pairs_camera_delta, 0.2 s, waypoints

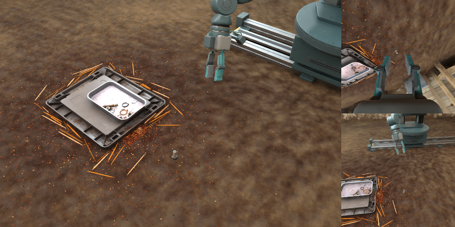R 145 -129 1082, -9 95 31, 50 31 -81, 38. Camera 898, -4 -72 -69

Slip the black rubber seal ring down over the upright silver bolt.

position x=-35 y=-4 z=+10 rotation rx=-6.1 ry=+20.8 rz=+8.3
